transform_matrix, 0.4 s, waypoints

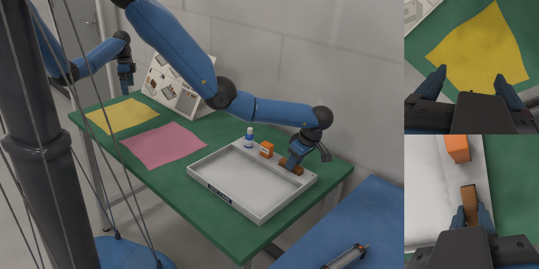R 336 -632 51, 12 27 -95, 90 -43 0, 25. L 537 163 125, 0 0 -100, -94 -35 0, 94. Base. Camera -649 -714 766, 78 33 -53, 39 -92 -1
right matrix: 0.408 0.904 0.125 0.336 0.863 -0.427 0.270 -0.632 0.297 -0.002 -0.955 0.051; gripper: 0.025
left matrix: 0.349 -0.937 0.002 0.537 -0.937 -0.349 0.001 0.163 0.000 -0.002 -1.000 0.125; gripper: 0.094
base: 0.000 0.000 0.000

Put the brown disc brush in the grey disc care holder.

right matrix: 0.409 0.904 0.126 0.336 0.864 -0.428 0.266 -0.633 0.295 0.000 -0.956 0.048; gripper: 0.017
